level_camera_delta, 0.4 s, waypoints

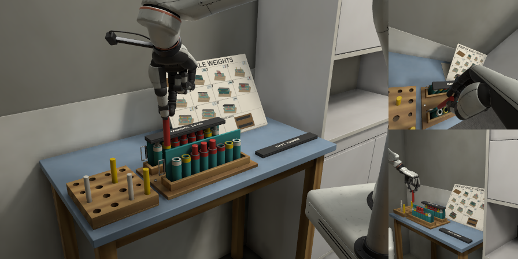R -79 321 920, -1 100 1, 9 -1 100, 7, tips 22 52 176, 34 81 178, 9 78 178, -14 61 79, -31 59 73. Base. Camera 1357, -1 38 93, 100 1 0

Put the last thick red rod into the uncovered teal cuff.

R643512579502500499493t500513496i498492497m500495498r500501499l501499500 B500500500
